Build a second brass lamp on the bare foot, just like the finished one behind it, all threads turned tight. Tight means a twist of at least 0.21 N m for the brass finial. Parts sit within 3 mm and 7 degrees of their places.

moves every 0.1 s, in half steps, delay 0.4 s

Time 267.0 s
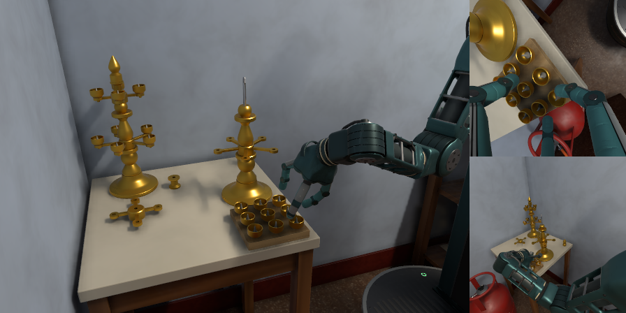C524 R532616434471593524552536423067t500444652i518510653m458524652e612590440

hold
hold
hold
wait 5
R500518500
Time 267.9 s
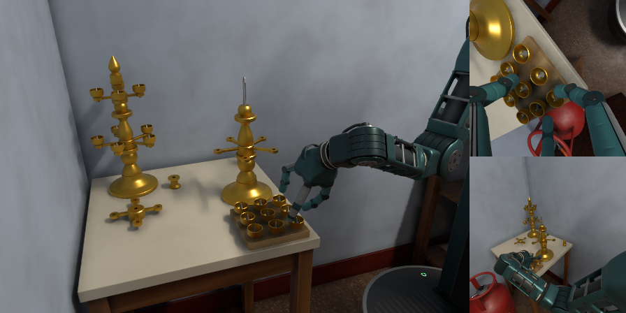C524 R532617434471593523552536422066t500444652i517510653m458524652e611590440

R500534500500502500500
R502536500
R500524500
R500514500
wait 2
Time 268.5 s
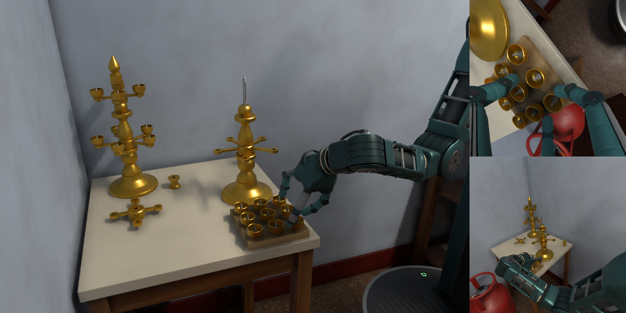C524 R532622434471593524551536422066t500444652i517510653m458524652e612591441

hold
Ri497499500m504497500
hold
Rm504498500
Ri497498500m504498500
Rm504498500
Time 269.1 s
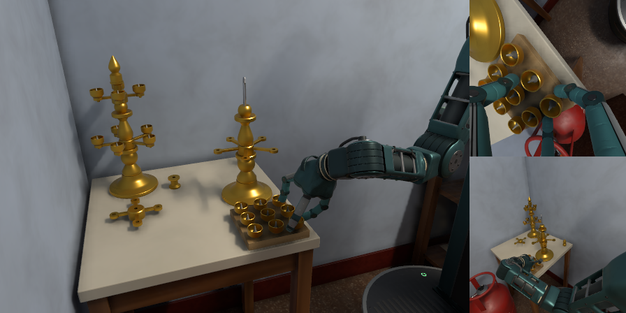C524 R532623434471593523551536422065t500444652i517510653m459524652e613591441

Ri497498499m504498500
Ri496498499m504498500
Ri496498499m504498500
Rm504498500
Ri496498499
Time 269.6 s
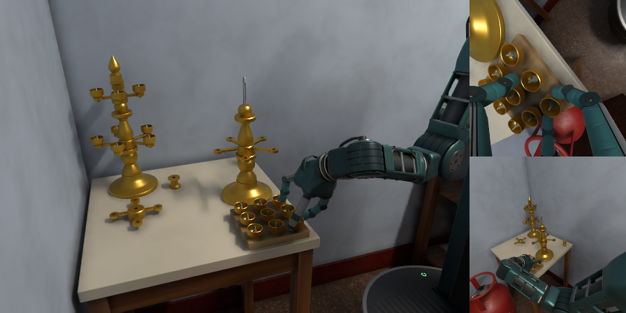C524 R532623434471593523551536422058t500444652i513507653m465520652e613591441

Rm505497500
Rm505497499
R500498500m506497498
R500488502m506497499
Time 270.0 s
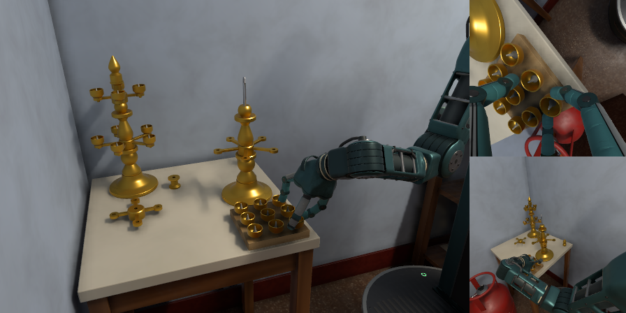C524 R532623434471593523551536422056t500444652i511507653m466520653e613591441

R500476502
R500468500
R496462502500502500500
R484446516500506500500
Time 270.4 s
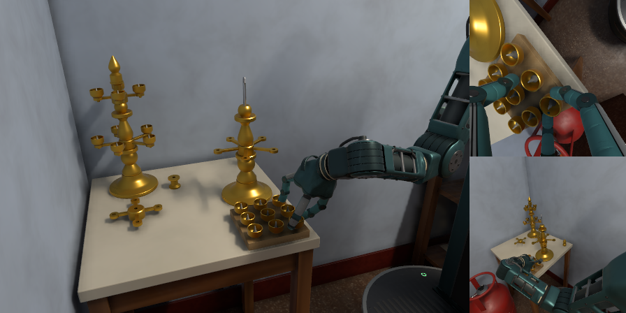C524 R532623434471593523551536422055t500444652i511506653m466519653e613591441

R472430534500512500500
R463420553500518500500
R461414569500520502500
R467412582500524502500
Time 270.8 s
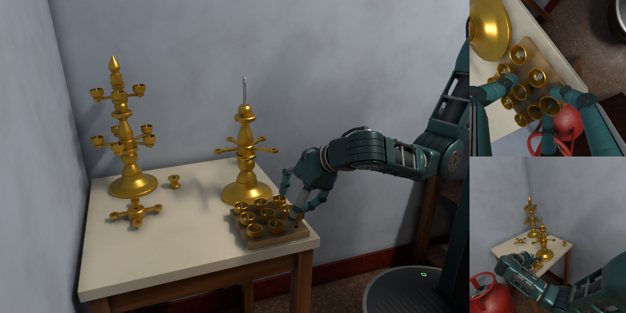C524 R531614435471593524550536421055t500444652i511507653m466519653e610589440

R477416588500526502500
R485428586500524500500
R487444578502520500500
R487464560502512500500
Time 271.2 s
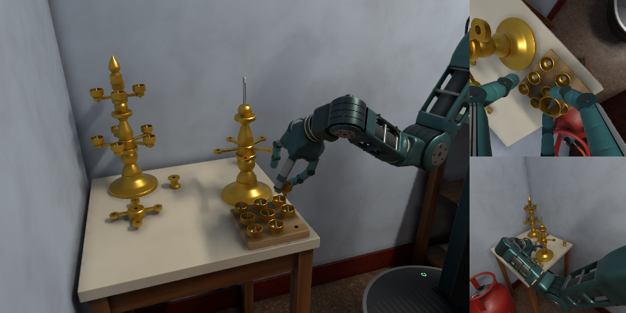C524 R524597449474593527538536415055t500444652i511507653m466519653e598582441

R489482540500506500500
R494492520
hold
R500500500502500502500
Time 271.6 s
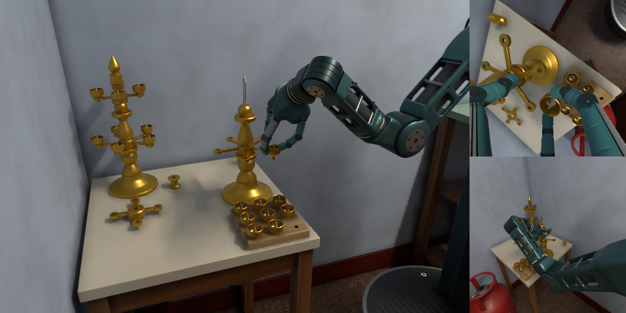C524 R521586463478593531526536410055t500444652i511507653m466519653e589577446

R500500500
hold
R500500502
R506502514500500498500
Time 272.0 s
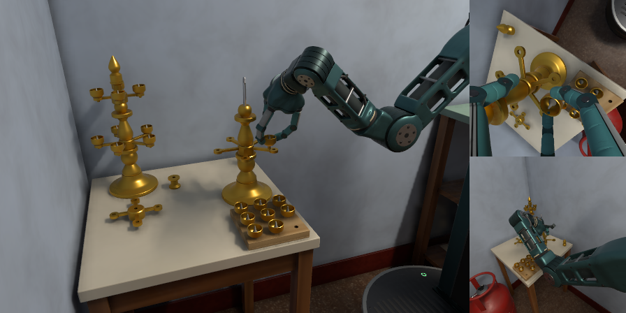C524 R520584467479593531525536410055t500444652i511507653m466519653e588576447

R514502526502500498500
R518504532502500498500
R518508530502500498500
R510510520
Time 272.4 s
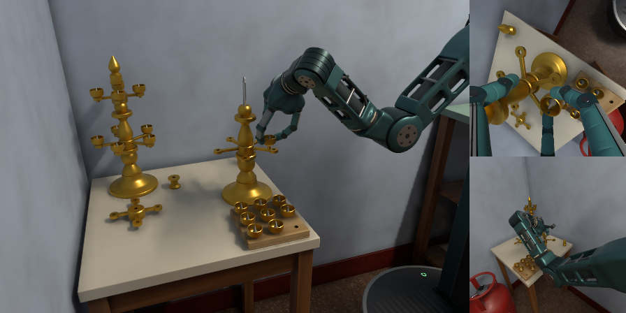C524 R520584468478592531525537410055t500444652i511507653m466519653e589577447

R504514508
R500514500
R500512500
R500506500
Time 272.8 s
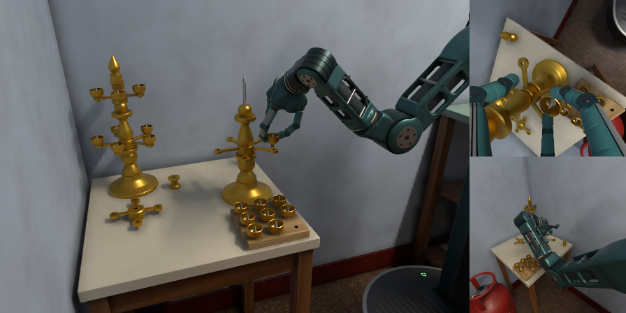C524 R524585474479592533525537411055t500444652i511507653m466519653e591579450

hold
hold
R500508500
R500516502500498500500
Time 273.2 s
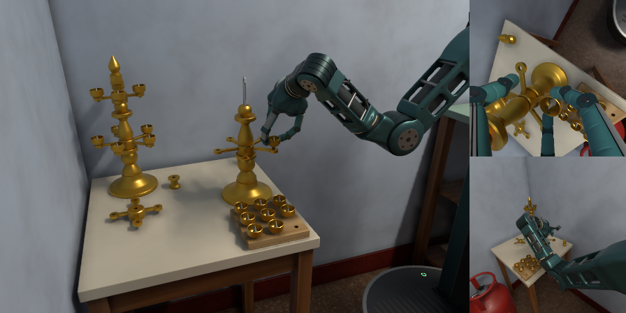C524 R524588474480592533525537411055t500444652i511507653m466519653e592580451

R504514514500490500500
R506504528500482500500
R505500542500472500500
R499500550500466500500
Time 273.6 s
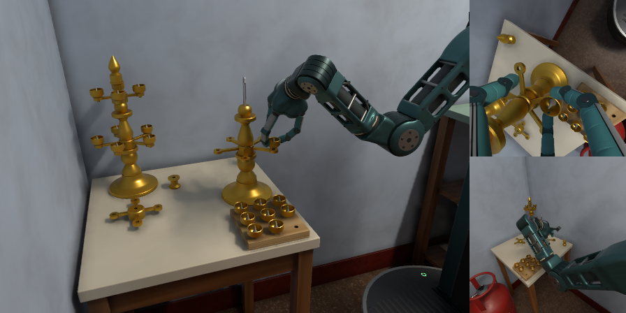C524 R524590474479592533526537411055t500444652i511507653m466519653e593581451

R493500556500464500500
R487500554500464500500
R481500550500464500500
R473500546500464502500
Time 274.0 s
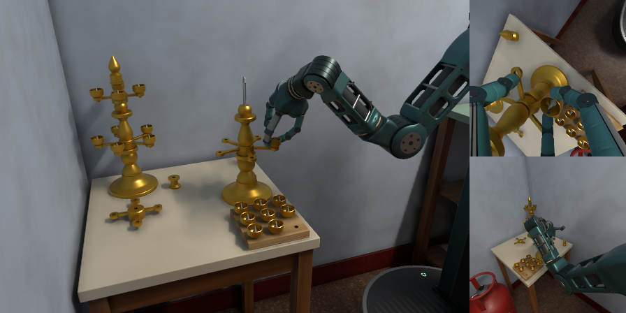C524 R524590482474592528541537417055t500444652i511506653m466519653e597585456

R469500542500468502500
R469500536500472502500
R476500524500478500500
R482500516500484500500
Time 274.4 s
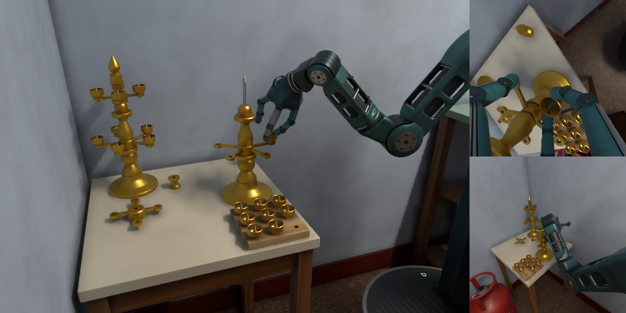C524 R519590493467592519564537432055t500444652i511506653m466519653e599587465

hold
R496500502500498502500
hold
hold
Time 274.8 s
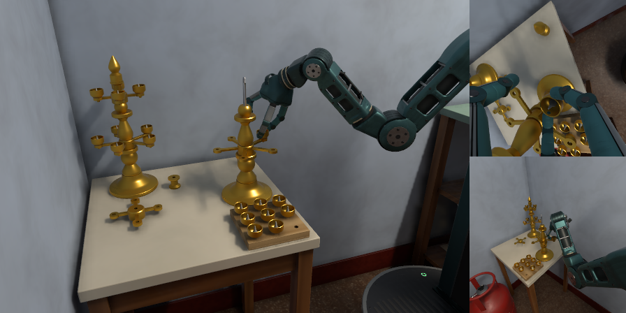C524 R515590497465592515572537441055t500444652i511506653m466519653e598585470

Ri503501500m495503500
Rm494503501
Rm494504501
Ri503501500m495503500
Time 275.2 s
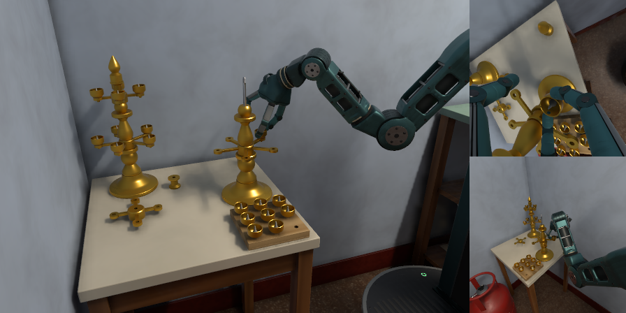C524 R514590498464592514573537442055t500444652i511507653m466519653e598585470

hold
Ri503501500m498501499
Ri503501500
Rm500500499
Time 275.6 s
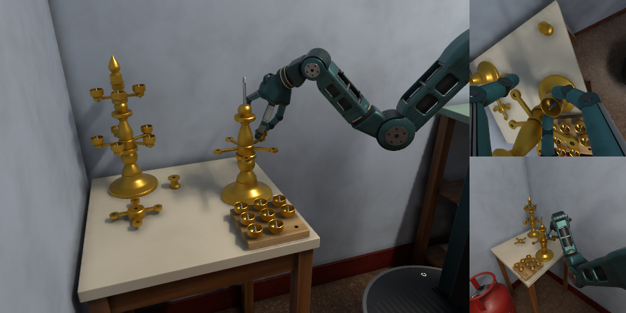C524 R514590498464592514572537442062t500444652i514508653m460523654e598586470

Ri501501499
hold
hold
hold
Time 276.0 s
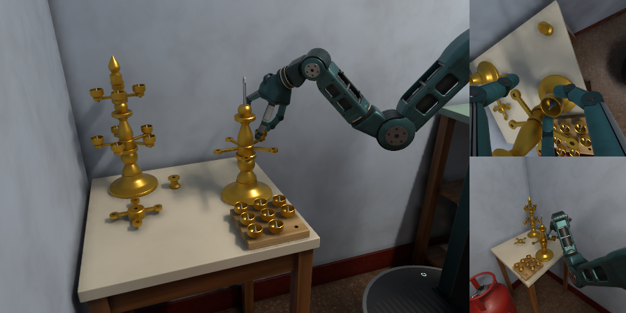C524 R514590498464592514572537442066t500444652i517510653m459524653e598586470

R500484500
R502470498
R506470496502500498500
R510480490502502496500
R518488480500506496500
R528492466496508496500
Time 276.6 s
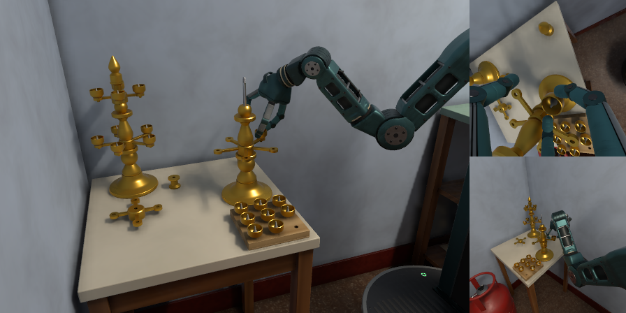C524 R515587498464592514572537442066t500444652i517510652m459524653e597584471

R537498451490514496500
R543502435484520498500
R549510423478528504500
R553516415476534508500
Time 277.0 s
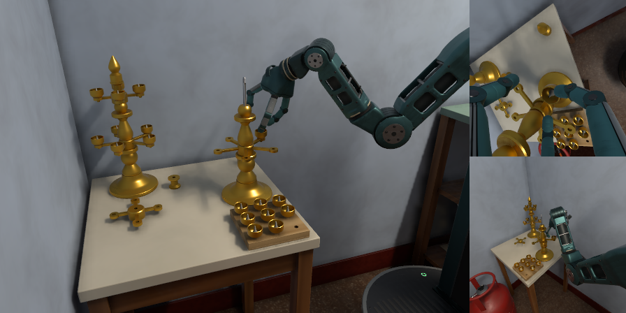C524 R518584494467593515571536440066t500444652i517510652m459524653e596584468

R551524413476534510500
R547528417478532510500
R539530429484526508500
R531532438490518506500
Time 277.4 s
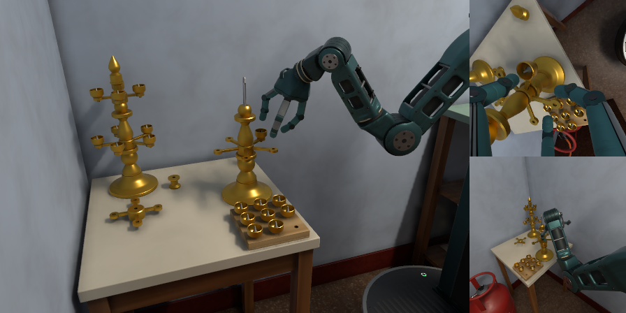C524 R528586478466594508558528423066t500444652i517510652m459524653e600587461

R521532446496510504500
R513534452
R505536456504498498500
R499536460506494498500
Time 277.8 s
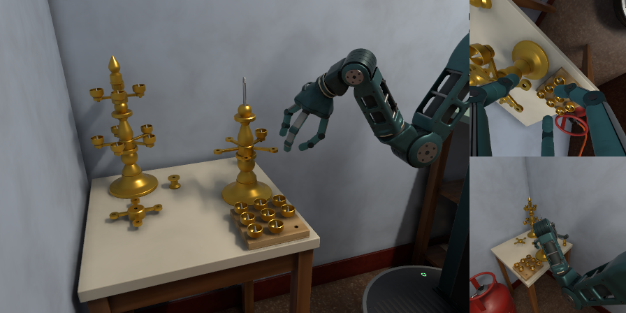C524 R536592463461592504540521411066t500444652i517510652m459524653e609592454

R493538464508492496500
R486538470510490496500
R480540474514488494500
R476544478516486492500
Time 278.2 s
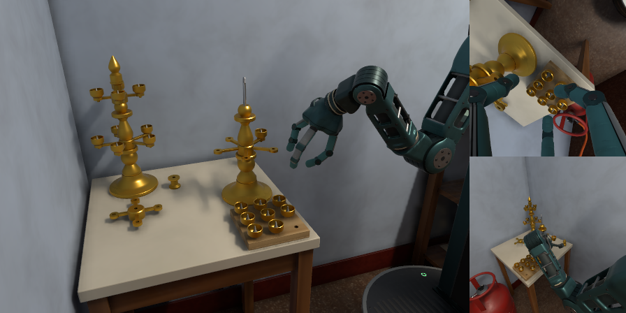C524 R538599453461592506540523411066t500444652i517510652m459524653e614594451

R470546484518484492500
R466546485518482490500
R472540492516484490500
R480530496514488494500
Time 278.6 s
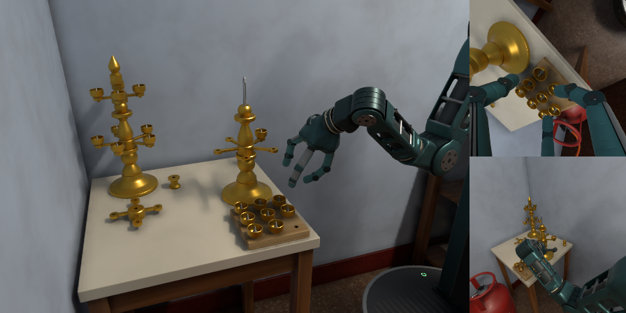C524 R534608448464593512548529417066t500444652i517510652m459524653e615594449

R490516498508492498500
hold
hold
hold
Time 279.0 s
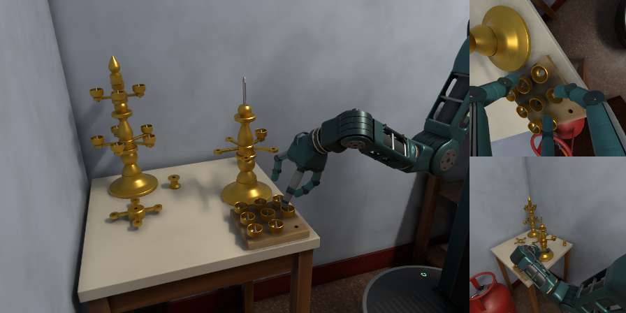C524 R529616446469593520559535427066t500444652i517510652m459524653e613593447

R500516502500502500500
R500532504
R500534504
R500526502
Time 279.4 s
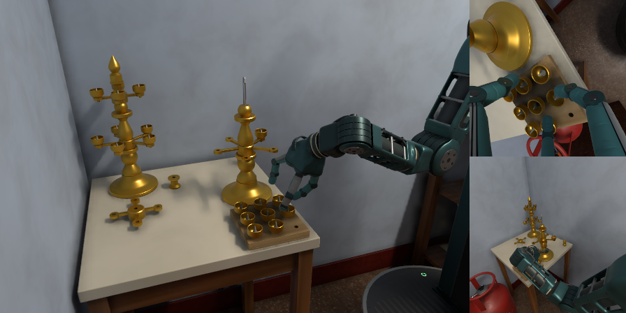C524 R528617446468593520560536428066t500444652i517510652m459524653e613593447

R502514500
R502506500
hold
hold
